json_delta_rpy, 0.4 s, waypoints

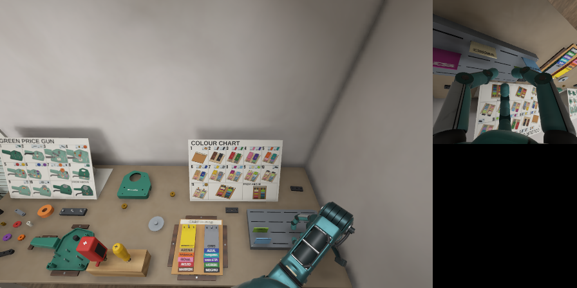R 8 -475 129, 42 -2 -91, 79 50 35, 29, tips 0 -23 152, 20 11 153, -19 11 153. Base. Head -55 43. Camera 78 -68 841, 42 -60 -68, -82 -58 0

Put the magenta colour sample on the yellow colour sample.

{"arm": {"position": {"x": -58.0, "y": -87.7, "z": -6.0}, "rotation": {"roll": -5.2, "pitch": 31.5, "yaw": 22.7}, "grip": 0.20, "thumb": {"thumb_x": 0.0, "thumb_y": -0.7, "thumb_z": 0.8}, "index": {"index_x": 0.5, "index_y": 0.4, "index_z": -0.7}, "middle": {"middle_x": -0.4, "middle_y": 0.1, "middle_z": -0.2}}, "base": {"forward": 0.1, "left": 0.0, "turn_left": 0.0}, "head": {"pan": 0.1, "tilt": 0.0}}
